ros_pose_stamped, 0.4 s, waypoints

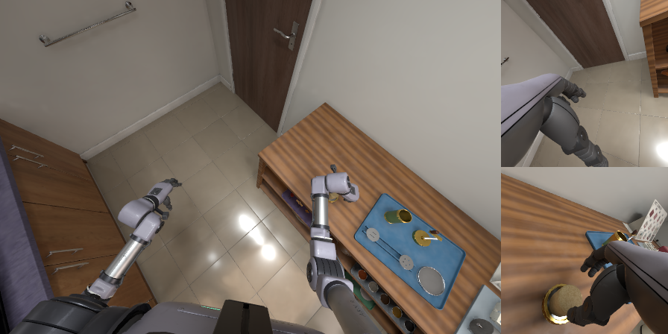R 461 -392 88, 0 0 -100, 7 -100 0, 64, tips 15 7 124, 24 86 125, 5 86 125, -11 40 63, -27 38 57. L 315 384 117, 0 0 -100, -100 0 0, 96, tips 15 12 123, 26 -105 124, 5 -106 125, -16 -106 122, -40 -102 103. Base. Camera 215 9 888, 36 6 -93, 16 -99 0
right_pose: {position: {x: 0.4606, y: -0.3925, z: 0.0878}, orientation: {x: -0.999, y: -0.036, z: -0.001, w: 0.001}}
right_gripper: {position: 0.0639}
right_thumb: {thumb_x: 0.0148, thumb_y: 0.0070, thumb_z: 0.1241}
right_index: {index_x: 0.0240, index_y: 0.0857, index_z: 0.1252}
right_middle: {middle_x: 0.0050, middle_y: 0.0861, middle_z: 0.1250}
right_ring: {ring_x: -0.0114, ring_y: 0.0402, ring_z: 0.0634}
right_little: {little_x: -0.0272, little_y: 0.0380, little_z: 0.0573}
left_pose: {position: {x: 0.3153, y: 0.3837, z: 0.1170}, orientation: {x: -0.707, y: 0.707, z: -0.001, w: 0.000}}
left_gripper: {position: 0.0960}
left_thumb: {thumb_x: 0.0150, thumb_y: 0.0120, thumb_z: 0.1231}
left_index: {index_x: 0.0259, index_y: -0.1054, index_z: 0.1244}
left_middle: {middle_x: 0.0050, middle_y: -0.1062, middle_z: 0.1253}
left_ring: {ring_x: -0.0161, ring_y: -0.1063, ring_z: 0.1217}
left_little: {little_x: -0.0397, little_y: -0.1020, little_z: 0.1032}
base: {forward: 0.0000, left: 0.0000, turn_left: 0.000}

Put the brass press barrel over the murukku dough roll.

right_pose: {position: {x: 0.4283, y: -0.5369, z: 0.1210}, orientation: {x: -0.964, y: -0.267, z: 0.001, w: 0.001}}
right_gripper: {position: 0.0702}
right_thumb: {thumb_x: 0.0149, thumb_y: 0.0034, thumb_z: 0.1241}
right_index: {index_x: 0.0243, index_y: 0.0892, index_z: 0.1252}
right_middle: {middle_x: 0.0050, middle_y: 0.0891, middle_z: 0.1250}
right_ring: {ring_x: -0.0115, ring_y: 0.0400, ring_z: 0.0653}
right_little: {little_x: -0.0272, little_y: 0.0372, little_z: 0.0591}
left_pose: {position: {x: 0.3148, y: 0.3833, z: 0.1168}, orientation: {x: -0.707, y: 0.707, z: -0.001, w: 0.001}}
